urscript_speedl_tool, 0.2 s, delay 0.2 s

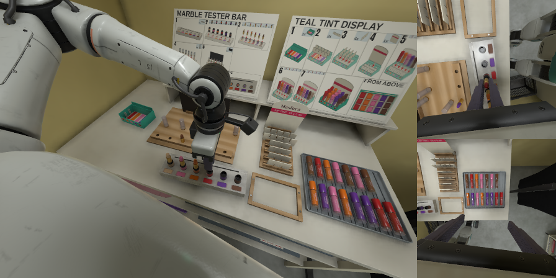R 438 204 86, 0 100 0, 88 0 -47, 128. L 3 389 233, 0 100 0, -26 0 -97, 14. Base. Head 28 49. Camera 1335, 0 76 65, 100 0 0

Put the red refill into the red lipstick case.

speedl(in_tool([0.000, 0.000, 0.000, 0.00, 0.00, 0.00]), a=5) # right
rq_move(0) # right
speedl(in_tool([0.000, 0.000, 0.003, 0.00, 0.00, 0.00]), a=5) # left
rq_move(240) # left
set_base([0.000, 0.000, 0.00])
set_head([0.00, 0.00])
